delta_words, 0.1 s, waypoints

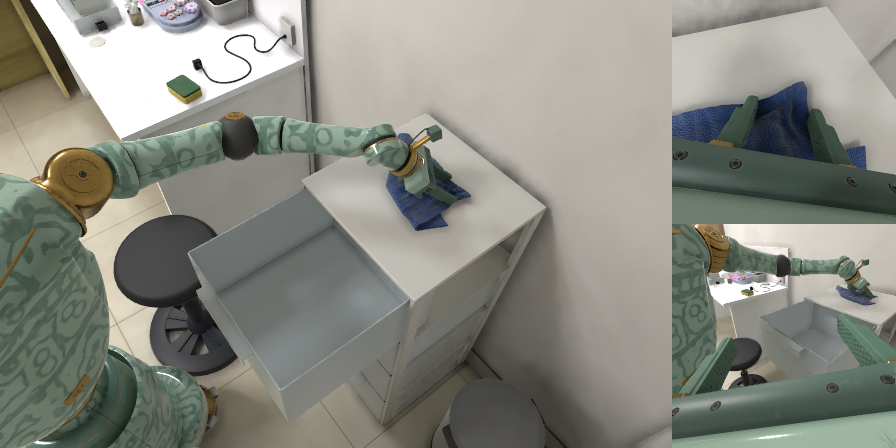R -231 681 139, 7 8 99, 97 -22 -5, 110. L 246 840 728, 77 64 2, 2 1 -100, 56. Camera 1738, 0 80 60, 100 0 0

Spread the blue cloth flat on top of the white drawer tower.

R near 1 L left 2 down 4 tipaway 0 close 6
